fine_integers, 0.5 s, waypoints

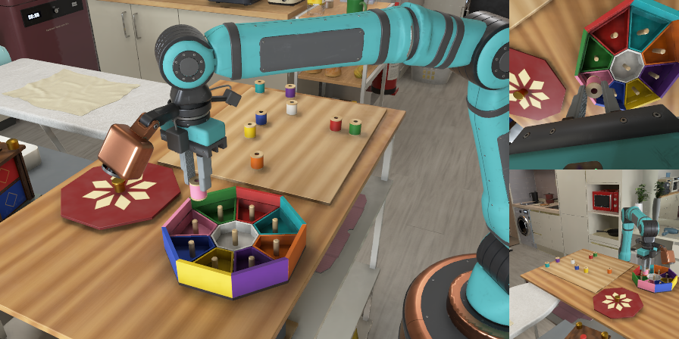R 671 466 115, 0 -1 -100, -96 27 0, 27. Base. Camera 288 1107 579, 34 -79 -52, -92 -38 -2
67105,46563,11475,18878,-25017,81,2693,0,0,0

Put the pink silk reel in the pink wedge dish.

67051,48857,10627,18904,-25060,12,0,-17,-16,2
